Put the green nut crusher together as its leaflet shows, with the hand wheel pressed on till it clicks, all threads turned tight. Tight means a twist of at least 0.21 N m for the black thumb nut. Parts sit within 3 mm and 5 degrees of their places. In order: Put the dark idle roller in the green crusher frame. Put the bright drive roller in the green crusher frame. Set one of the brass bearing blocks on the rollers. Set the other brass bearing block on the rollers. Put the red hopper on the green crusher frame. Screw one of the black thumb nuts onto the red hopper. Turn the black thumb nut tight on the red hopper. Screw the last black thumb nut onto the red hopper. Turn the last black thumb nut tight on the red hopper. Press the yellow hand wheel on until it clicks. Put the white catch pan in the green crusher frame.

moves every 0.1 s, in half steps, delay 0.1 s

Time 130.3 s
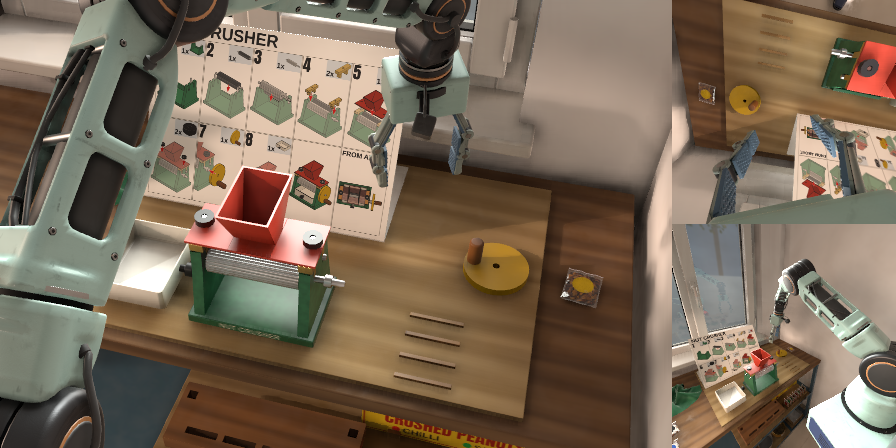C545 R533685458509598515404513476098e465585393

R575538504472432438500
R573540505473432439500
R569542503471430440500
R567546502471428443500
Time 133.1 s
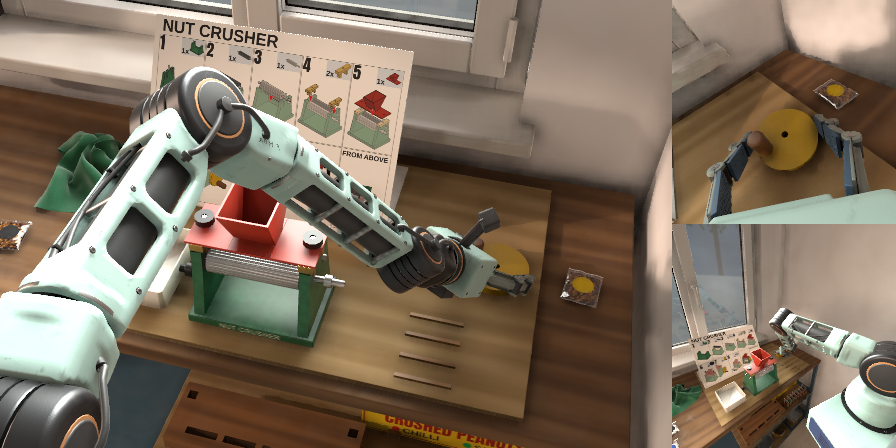C545 R563734460554562556571501430100e467626405

hold
hold
hold
R490482494492508510500
R478464487483514519500
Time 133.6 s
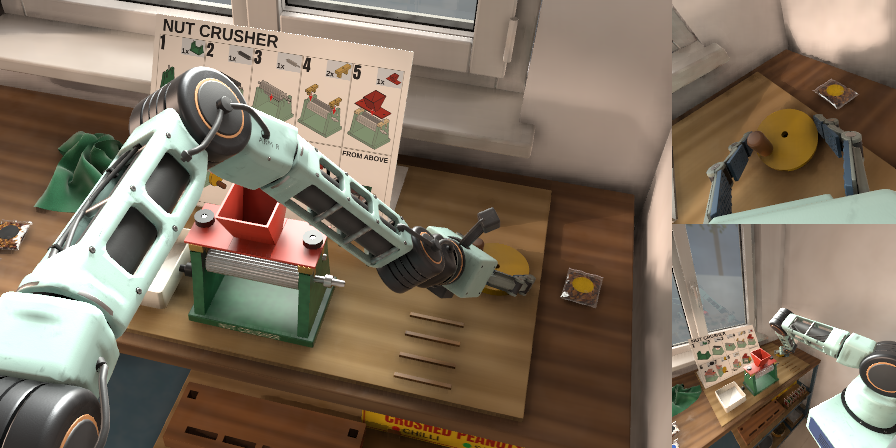C545 R563734460554562556571501430099e467626405

R469454483482516525500
R462458476484518528500
R458464476487518529500
R455470476490518529500
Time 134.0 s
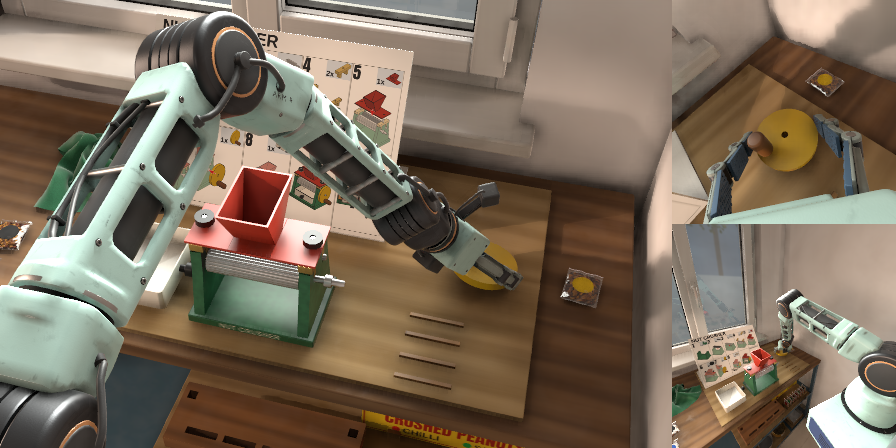C545 R557726456549577541562503421099e474605399

R456472473491516531500
R458474472493516532500
R461476470496516533500
R462480467499516533500
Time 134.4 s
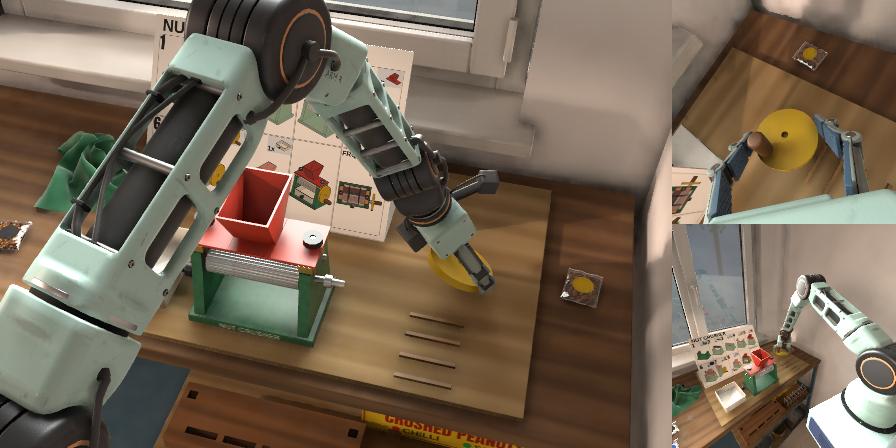C545 R547721450536589530549509414099e489590386

R463482466502516534500
R464486468503514536500
R467488468503514536500
R467490468504514535500
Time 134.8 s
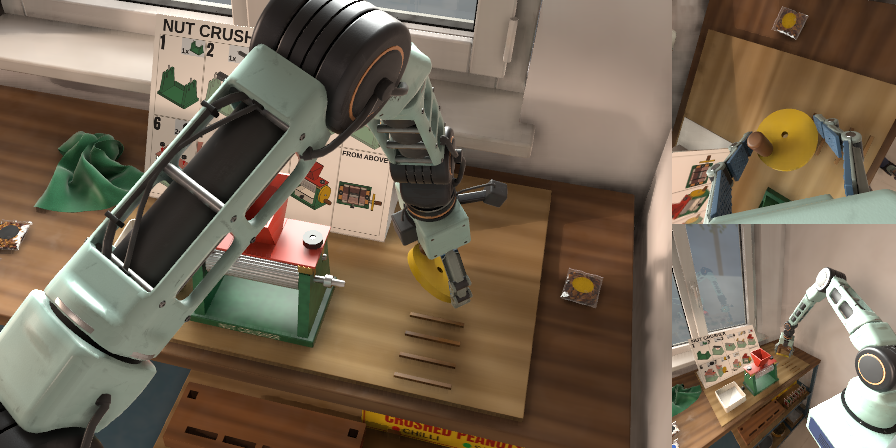C545 R539718443516595527535520409099e503585371

R465490469506512534500e553508436
R466490471507512535500e550514435
R469492475507512535500
R469494475509512534500
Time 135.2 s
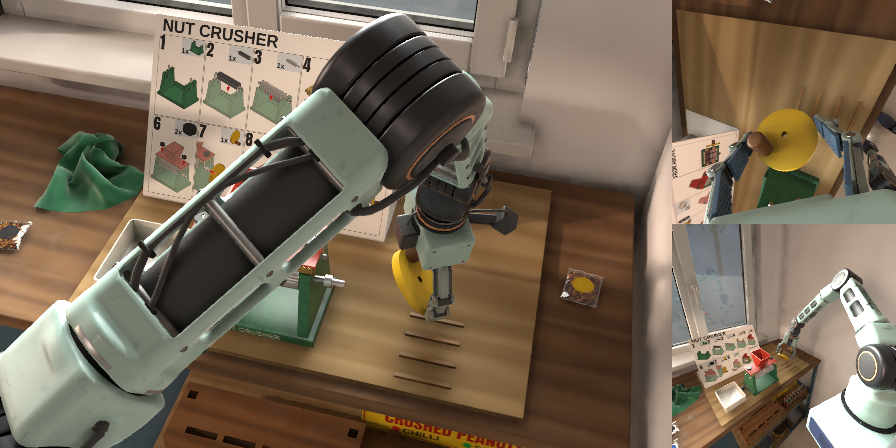C545 R532716436493595530518531407099e517588354

R467494476509512534500
R463492478510510536500
R465494481511510533500
R465494484511510533500
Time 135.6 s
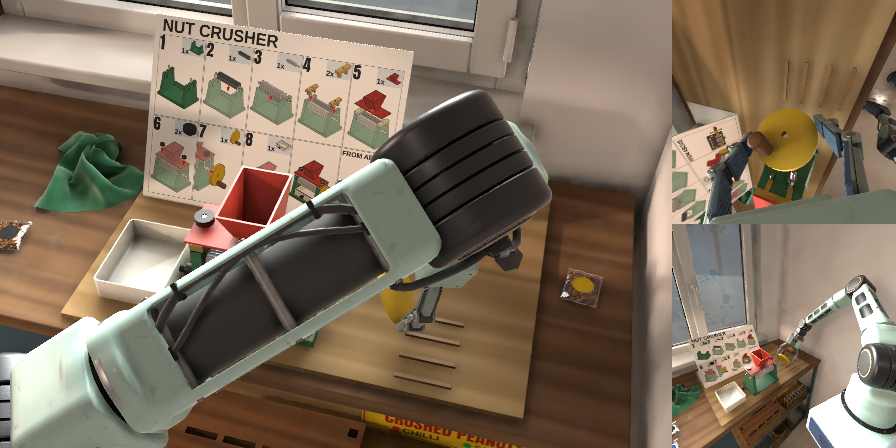C545 R525715431475590536504539408099e524593344

R464494487512510535500
R463494489512512535500
R464496494512510532500
R467496499511508526500
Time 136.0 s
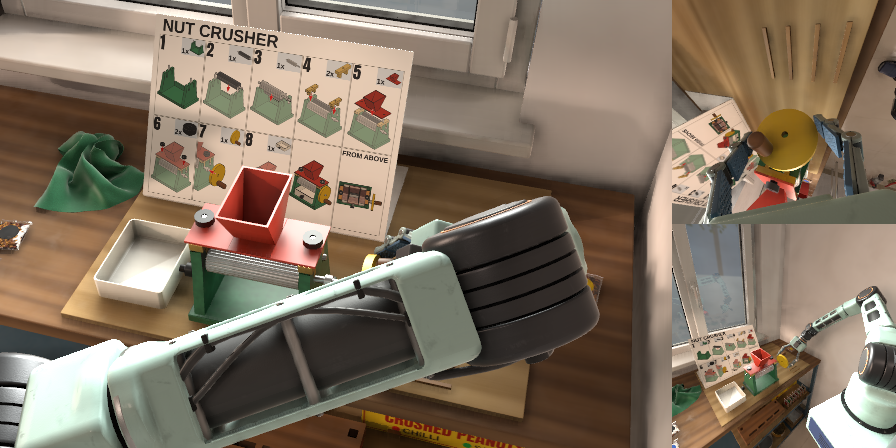C545 R518714428457578546485545412099e531603331

R479498501506506518500
hold
hold
hold
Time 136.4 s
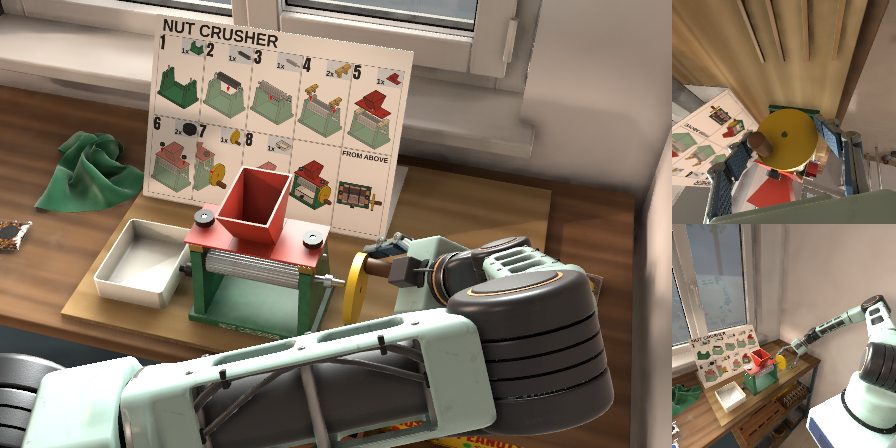C545 R513713428449569552476546415099e534610325

R498498501
R494496501
R490496503
R490496503
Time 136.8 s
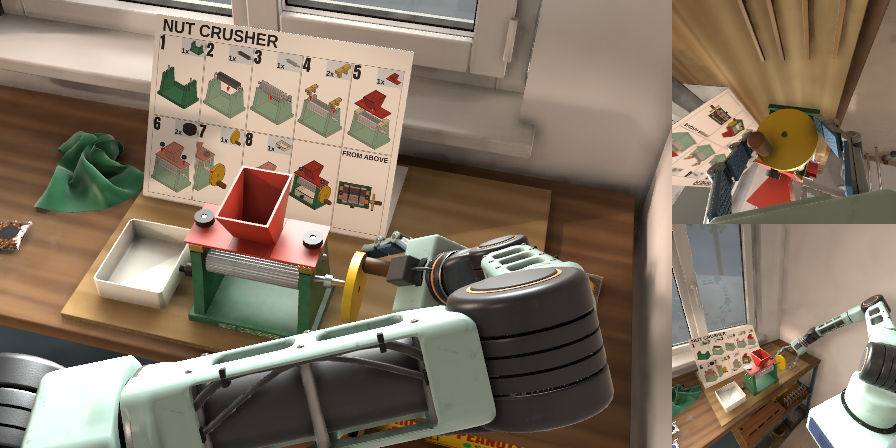C545 R512713429450569552476546415099e533609325

R489496502
R488498503
R488498503
R489498502
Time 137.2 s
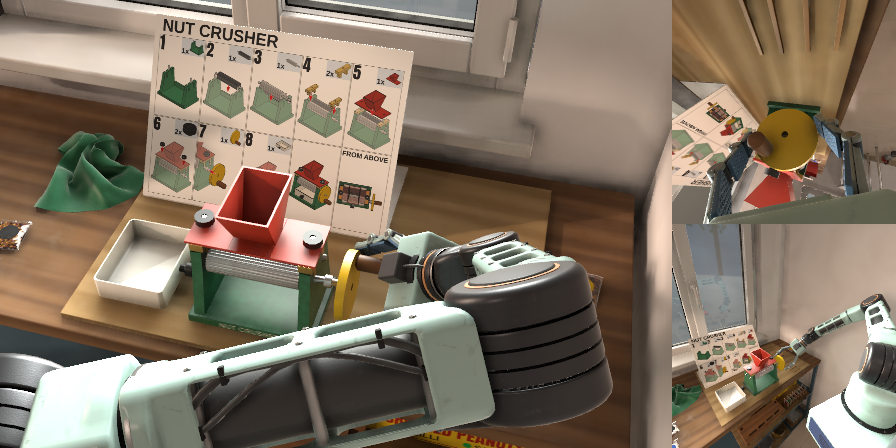C545 R510713430450569552476546415099e533609326

R489498502
R489498502
R489498502
R489498502
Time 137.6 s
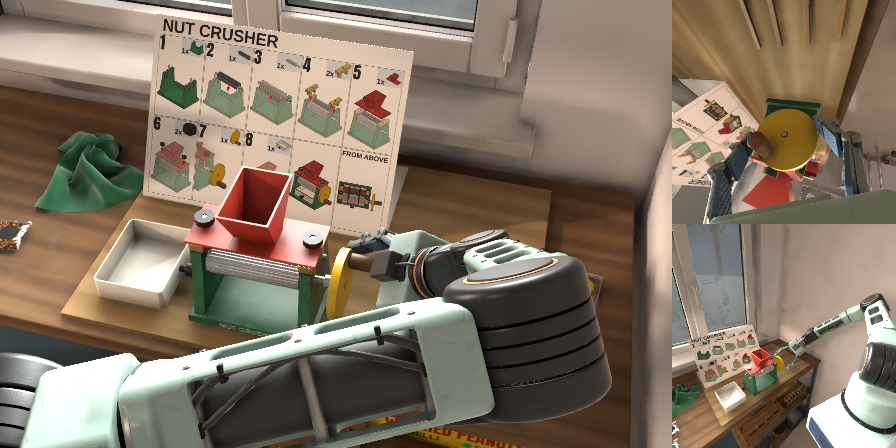C545 R508713430450569552476546415099e533608327

R489500502
R490498503
R490498503
R494498501
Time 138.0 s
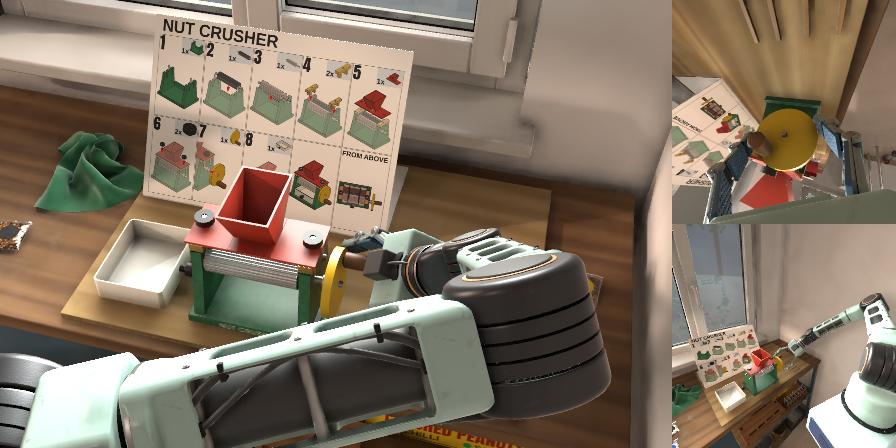C545 R506713431450569552476546415099e533608327

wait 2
R497498499
R502498499
R505498497
R508498498
R508498498
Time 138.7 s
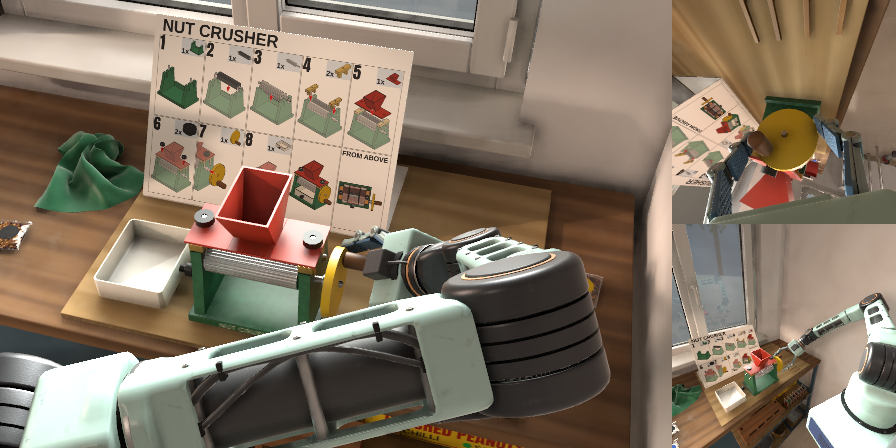C545 R506713431450569552476546415099e533608327

hold
R502498499500500500500
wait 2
R500498500
R497498499
hold
R497500499500500500513
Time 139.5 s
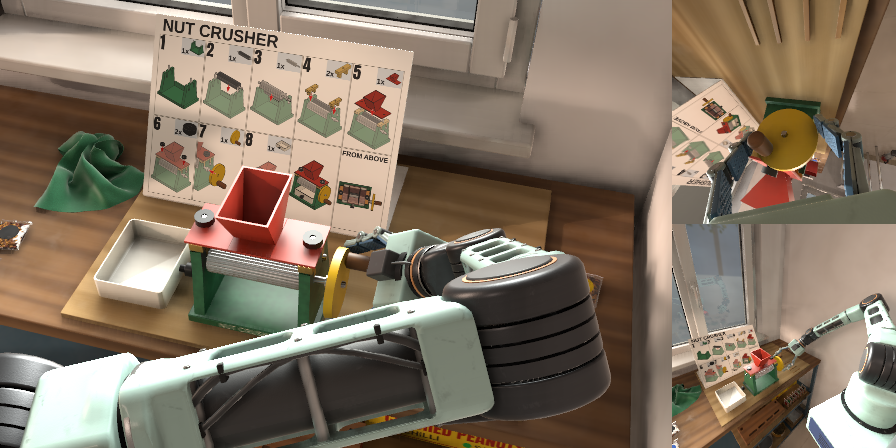C545 R507713430449569552476546415099e533608327

hold
R498500501
hold
hold
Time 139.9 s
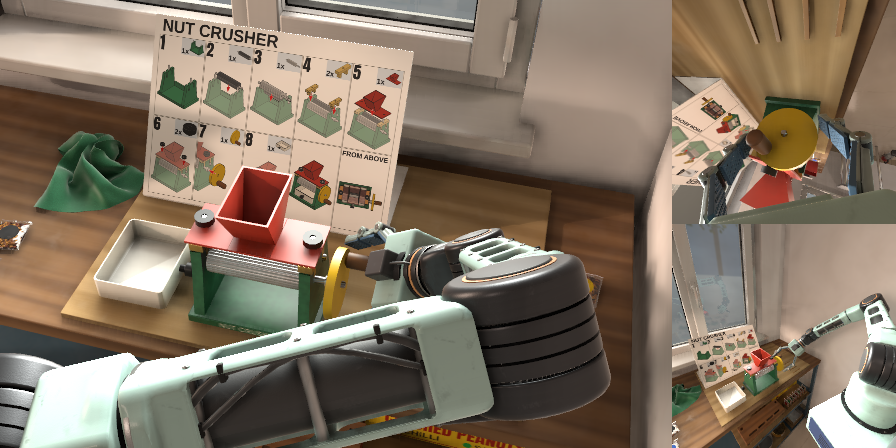C545 R506713430449569552476546415113e533608327

hold
hold
R516478488
R530454473499498498500
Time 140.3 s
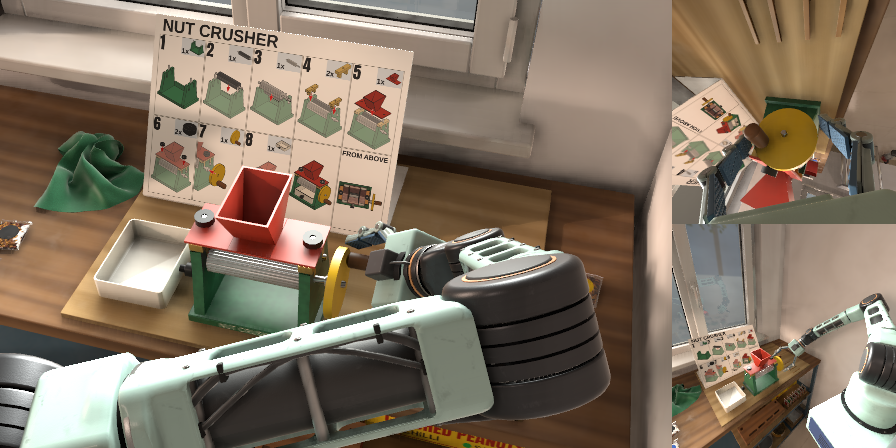C545 R506713430449569552476546415112e533608327

R525444452498488492500
R505448439495478484500
R481454432495472480500
R462464432497472479500
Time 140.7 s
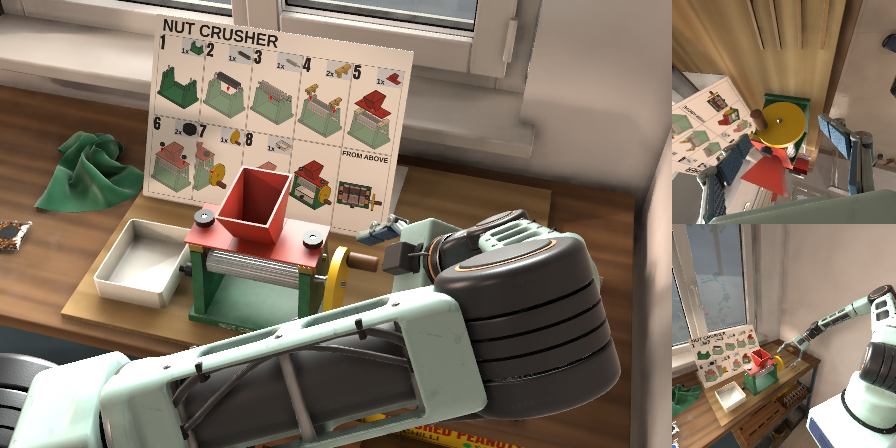C545 R511702421450573546486546412112e530597321

R443476439498472478500
R432484448497472476460
R422492463499472475460
R419500478500474477460e454438537
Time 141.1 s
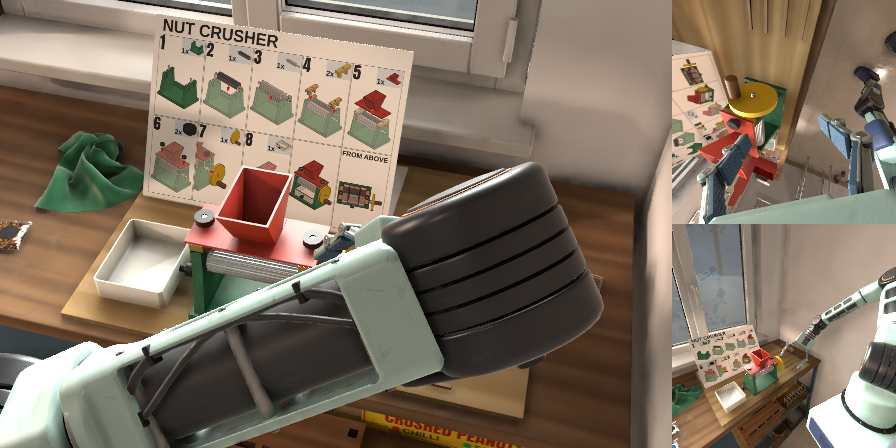C545 R499696408456583535513545411112e521580318

R417508489502474476460
R417512498503474475460
R420514506503474475460
R422516509502476473460
